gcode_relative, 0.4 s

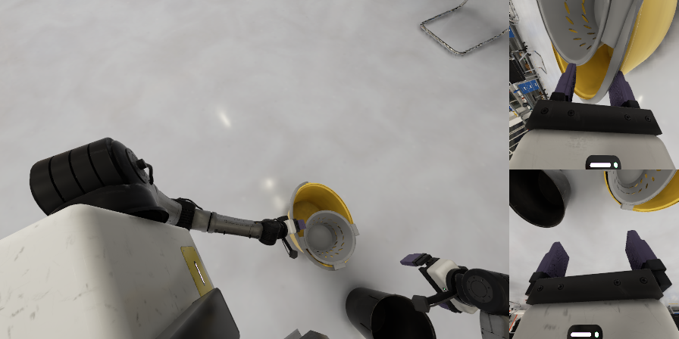R 531 -253 586, 0 0 -100, 0 100 0, 94. L 382 21 303, 72 -23 -65, -62 20 -76, 54. Base. Camera 188 48 1172, 19 31 -93, 86 -51 0

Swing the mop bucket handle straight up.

T2 G91 G1 X34.3 Y-15.1 Z36.5 A2.8 B9.1 C0.3 S20.0
